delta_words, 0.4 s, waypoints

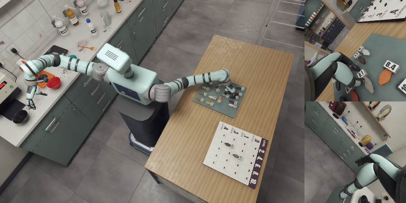R -766 875 554, 0 100 0, -48 0 -88, 81, tips 13 -10 103, 18 89 104, 3 90 105. L 434 1290 766, -4 100 3, -82 -5 57, 20, tips 13 -16 104, 12 -61 105, 5 -36 62. Base. Camera 2213, -10 86 50, 99 12 0

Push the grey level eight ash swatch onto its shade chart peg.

R right 0 tipaway 0 L down 14 tipaway 0 close 10t500493500i501509500m500500500 B500500500
